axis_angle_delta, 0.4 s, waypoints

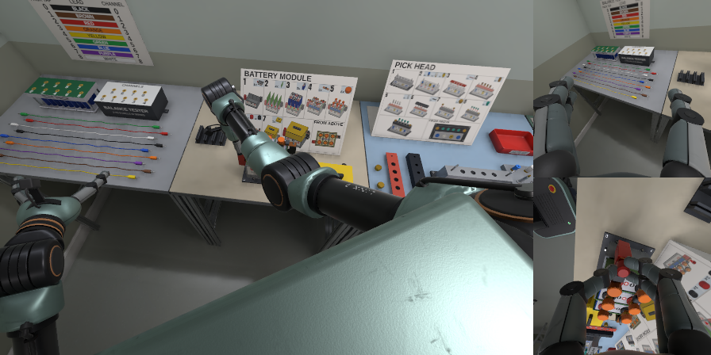R 616 -138 154, -2 -14 -99, 99 -14 0, 8, tips 0 -14 144, 12 11 145, -12 12 146. L 529 284 348, 93 4 -37, -5 -97 -25, 126, tips 0 75 145, 12 -74 147, -12 -74 147. Base. Camera 113 -25 801, 48 -20 -86, -39 -92 0

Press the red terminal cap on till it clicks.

right position: 0.0 -0.1 0.3; rotation: 0.23 0.96 0.17 0.3; gripper: 0.0; thumb: 0.0 1.4 -0.6; index: 0.0 -0.9 -0.4; middle: 0.0 -1.1 -0.4
left position: 0.2 0.0 0.0
base: 0.0 0.0 0.0
